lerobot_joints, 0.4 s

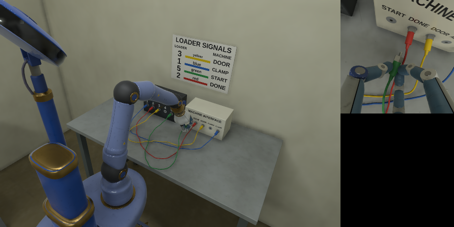R joints 5 11 -4 114 -1 28 93, 556 -83 82, 46 -9 -89, -20 -98 0, 7, tips 0 -17 145, 6 6 144, -4 7 142. Torso joints 394. Base. Camera -400 -539 874, 72 43 -55, 53 -85 3
{"j1.pos": 5.1, "j2.pos": 10.9, "j3.pos": -4.3, "j4.pos": 113.6, "j5.pos": -0.8, "j6.pos": 27.8, "j7.pos": 92.9, "grip.pos": 5, "thumb_x.pos": 0.0, "thumb_y.pos": -17.4, "thumb_z.pos": 145.5, "index_x.pos": 6.5, "index_y.pos": 5.9, "index_z.pos": 143.8, "middle_x.pos": -4.3, "middle_y.pos": 7.1, "middle_z.pos": 142.4, "t1.pos": 394.2, "forward.pos": 0.0, "left.pos": 0.0, "turn_left.pos": 0.0}

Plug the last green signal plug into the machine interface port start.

{"j1.pos": 8.2, "j2.pos": 18.2, "j3.pos": 2.1, "j4.pos": 107.0, "j5.pos": 1.3, "j6.pos": 27.1, "j7.pos": 86.2, "grip.pos": 10, "thumb_x.pos": 0.0, "thumb_y.pos": 9.4, "thumb_z.pos": 128.7, "index_x.pos": -10.5, "index_y.pos": -15.1, "index_z.pos": 125.8, "middle_x.pos": 11.7, "middle_y.pos": -12.0, "middle_z.pos": 125.4, "t1.pos": 394.4, "forward.pos": 0.1, "left.pos": -0.1, "turn_left.pos": 0.0}
